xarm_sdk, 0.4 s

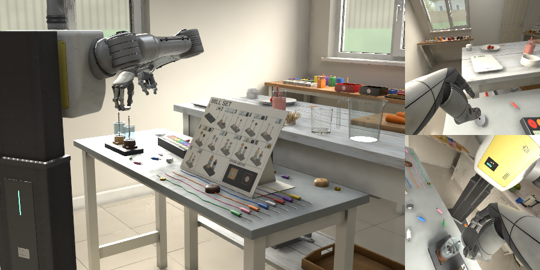R 471 12 202, -1 -1 -100, -100 4 1, 42, tips 14 21 134, 25 79 135, 7 80 135, -12 47 60. L 800 73 222, -19 -46 -87, -93 38 0, 16, tips 15 -28 134, 16 -74 136, 6 -47 80, -11 -43 71. Base. Camera -1281 -1116 529, 89 39 -22, 40 -92 0
right.set_servo_cartesian([471.3, 11.6, 202.0, 179.4, -0.5, -92.5])
right.set_gripper_position(346)
right.move_thumb(13.7, 20.9, 134.1)
right.move_index(25.4, 78.7, 135.1)
right.move_middle(7.3, 80.0, 135.2)
right.move_ring(-11.5, 47.0, 60.1)
left.set_servo_cartesian([799.7, 72.7, 221.6, 179.9, -29.9, -112.2])
left.set_gripper_position(127)
left.move_thumb(14.9, -28.4, 134.2)
left.move_index(16.2, -73.7, 135.9)
left.move_middle(6.5, -46.5, 79.6)
left.move_ring(-10.7, -43.2, 71.0)
base.move(0.0, 0.0, 0.0)

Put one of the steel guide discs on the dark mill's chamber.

right.set_servo_cartesian([482.2, 29.7, 197.3, 179.9, -0.3, -94.7])
right.set_gripper_position(222)
right.move_thumb(13.7, 40.0, 130.0)
right.move_index(24.4, 70.7, 134.1)
right.move_middle(7.3, 72.0, 133.2)
left.set_servo_cartesian([799.5, 72.3, 221.9, 179.9, -29.9, -112.2])
left.set_gripper_position(123)
left.move_thumb(15.0, -28.1, 134.2)
left.move_index(16.0, -73.3, 135.8)
left.move_middle(6.3, -46.7, 79.6)
left.move_ring(-10.8, -43.2, 71.0)
base.move(0.1, 0.1, 0.0)
